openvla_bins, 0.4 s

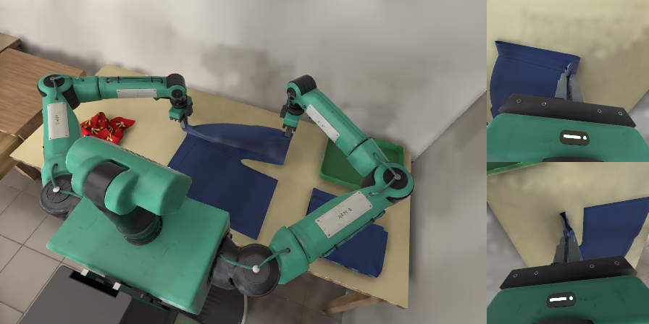R 170 -112 1000, -5 55 83, -34 77 -54, 5. L -255 -165 1154, -3 55 84, 35 -78 52, 6. Base. Camera 1006, 4 -55 -84

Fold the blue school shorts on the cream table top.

128 128 129 128 128 128 10 128 128 128 128 128 128 12 54 127 128
